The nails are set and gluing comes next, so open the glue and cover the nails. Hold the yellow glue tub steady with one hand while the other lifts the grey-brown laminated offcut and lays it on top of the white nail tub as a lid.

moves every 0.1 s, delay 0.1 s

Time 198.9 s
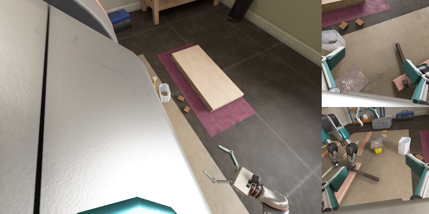C565 R569658248428529563565496576144e565599153 L476658325561579498491505401144e401541366 E568565

hold
E490498
E466493
E432486
E399479
E377475
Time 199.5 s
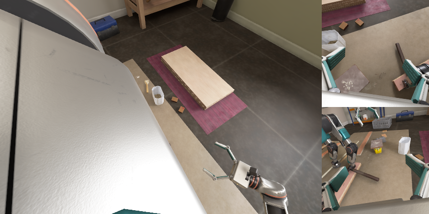C564 R569659254422529555557496582144e575601159 L469659321561579504501505400144e391542355 E559564

E371473
E384476
E413482
E449489
hold
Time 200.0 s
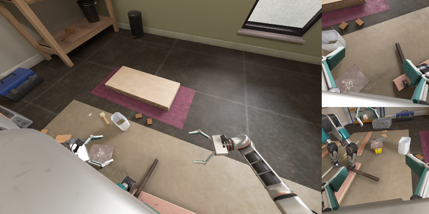C557 R543663285404529501500496600144e601604210 L422663283547580538558505418144e338545266 E526557

hold
hold
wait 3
R500502499 L500501499
R499507498e508500503 L499505498499500500500e501503508
R499510498499500500500e512500505 L499509498e503507514
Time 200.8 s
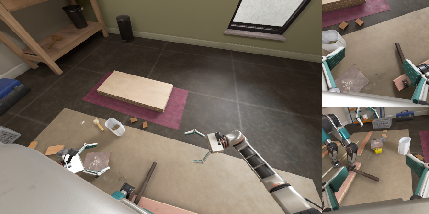C556 R538663288405529493492496600144e603604218 L418663276544580542564505423144e335546252 E523556

R500509500500500500500e515499506 L500509501500500500500e504507519
R501503502e511497505 Le503505515
hold
R501499501
L500500500
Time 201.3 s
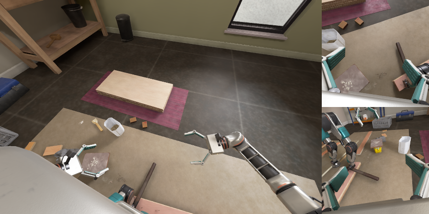C556 R537662288405529492491496600144e606600221 L417662276544580542565505424144e336544257 E523556

hold
hold
L495507497500497500500
L490517493500493500470
L481530488500488499500
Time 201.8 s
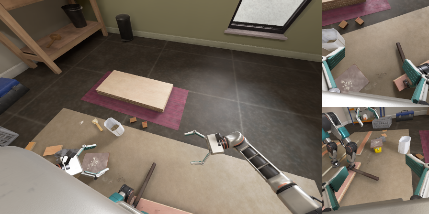C556 R537662288405529492491496600144e606600221 L416663275543580542566505425144e336545256 E523556

L476539484500484499500
L471547480500481499500
L469551477500479499500
L468553476499479499500
L468553476499479499500
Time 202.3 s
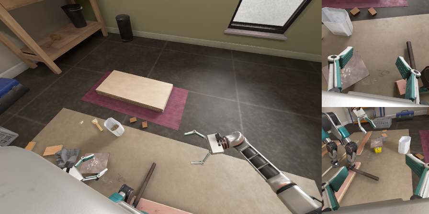C556 R537662288405529492491496600144e606600221 L405681268533579552582504443114e338557230 E523556

L468552477499479499500
L468552476499478499500
L468552477499478499500
L467553477499478499500
L467553477499479500500
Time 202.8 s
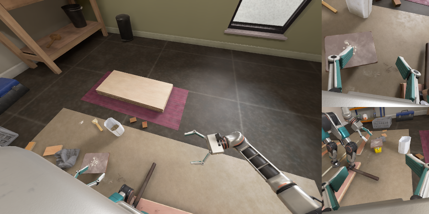C556 R537662288405529492491496600144e606600221 L392702259517579559595501470114e348572211 E523556

L467553477499479500500
L469550478499479500500
L471547479499480499500
L476538483499484500500
L482528487499488500500
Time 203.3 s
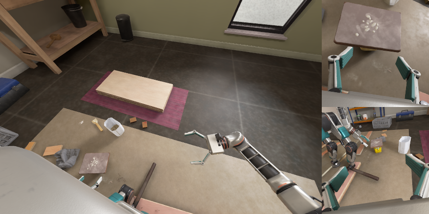C556 R537662288405529492491496600144e606600221 L379723250501579562600500499114e361588207 E523556

L490516492
hold
hold
hold
hold
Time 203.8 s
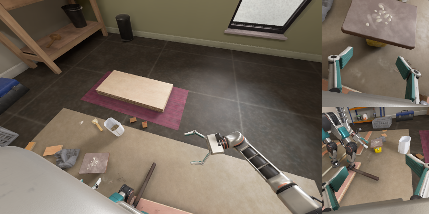C556 R537662288405529492491496600144e606600221 L376729247496579561600500507114e367594208 E523556

L499506506
L499513512
L499520519
L500524522
L499526524
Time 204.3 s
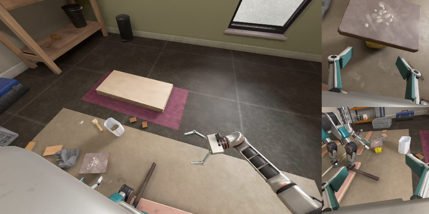C556 R537662288405529492491496600144e606600221 L376733251496579561600500507114e369597210 E523556

L499527526
L500527526
L500526525
L499522523
L499516519499501500500
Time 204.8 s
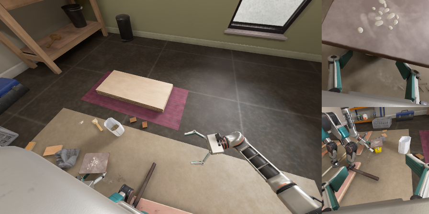C556 R537662288405529492491496600144e606600221 L376744262496579562600500507114e378607221 E523556

L499511516
L499508514
L499506513
L499505513
L499504512
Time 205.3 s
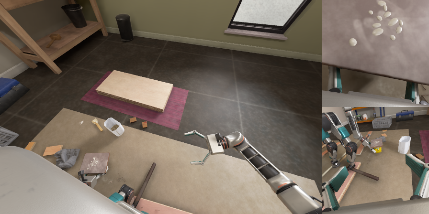C556 R537662288405529492491496600144e606600221 L375748268497579561600499506114e384612228 E523556

L500504511
L502507504499499500500e511507515
L501507503e513508520
L499505503500500501500e512507518
Le507504511
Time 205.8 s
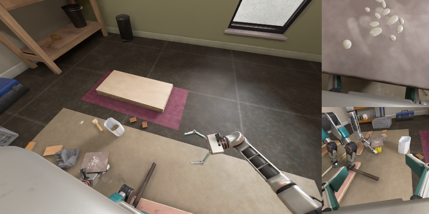C556 R537662288405529492491496600144e606600221 L376751271497580561600499506114e388615233 E523556

hold
L499500501500500500462
hold
hold
hold
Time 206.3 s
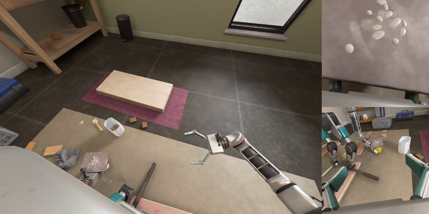C556 R537662288405529492491496600144e606600221 L375751272496579561600500506105e389616236 E523556

hold
L499500500
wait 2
L499498500
L499495500
L499494500
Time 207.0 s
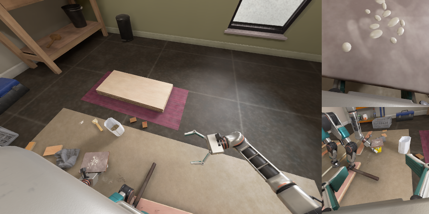C556 R537662288405529492491496600144e606600221 L375751272497579561600500506090e389615236 E523556

hold
hold
hold
L500497500
hold
hold
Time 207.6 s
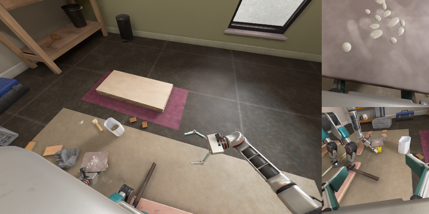C556 R537662288405529492491496600144e606600221 L375750272496580560600500506090e385614236 E523556

hold
R499499501500501500500 L499491501501502500500
R499499502 L498482504501504500500
R498498504500502501500 L497469509501507500500
R497498505500503501478 L499456513501510500500
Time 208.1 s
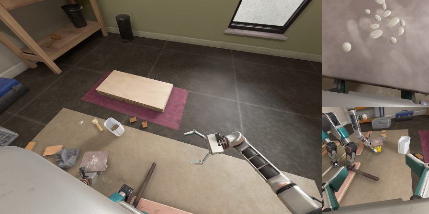C556 R537662289404529493492496600144e606600221 L375747273498580560600500504090e381612236 E523556

R496497506500504502500 L505447522501515500500
R495496507500505502500 L512442530502519499500
R495496508500505502500 L520443539502522499500e452455529
R494496509500506503500 L525446542501523499500
R494495510500507503500 L529450545501523499500
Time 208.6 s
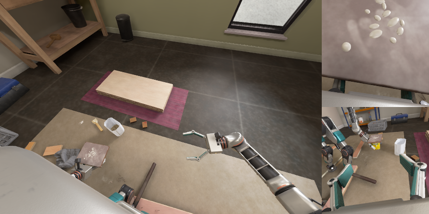C556 R535661291404526499498497600122e606602219 L378727283511580559598500481090e358593240 E523556

R493494511500508503500 L531452546501523499500
R492494512500508503500 L533454547502524499500
R492494513500508503500 L534455547502524499500
R491493513500508504500 L535455546501524499500
R492493512500508504500 L537456543501524499500
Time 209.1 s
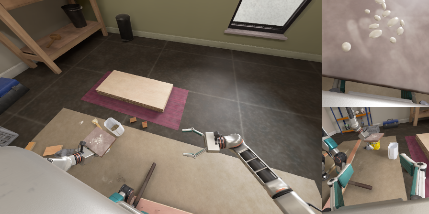C556 R532658296403522509508497600122e604604217 L391709302530580552586500449090e347577255 E523556

R492494512500508504500 L540457540501524499500
R492493513500508504500 L543459536501524499500
R491494513500508503500 L546461532501524499500
R492493513500509503500 L550462528501524499500
R493494512500508503500 L554464523501524499500
